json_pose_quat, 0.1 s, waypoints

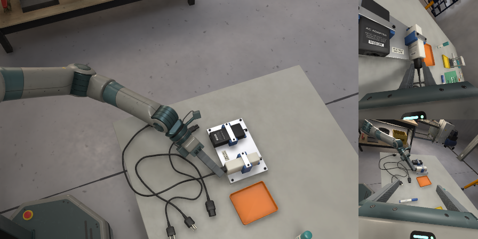R 657 -283 291, 33 75 -57, 94 -28 17, 128. L 751 48 42, 59 -61 -53, 11 -59 80, 26. Camera 532 -347 1199, 10 47 -88, 98 -19 1
{"right": {"position": [0.657, -0.283, 0.291], "rotation": [0.210, -0.687, -0.560, -0.412], "gripper": 0.128}, "left": {"position": [0.751, 0.048, 0.042], "rotation": [0.411, 0.856, 0.185, 0.255], "gripper": 0.026}}

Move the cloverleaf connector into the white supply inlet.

{"right": {"position": [0.659, -0.283, 0.291]}, "left": {"position": [0.760, 0.050, 0.042], "rotation": [0.408, 0.853, 0.188, 0.266], "gripper": 0.000}}
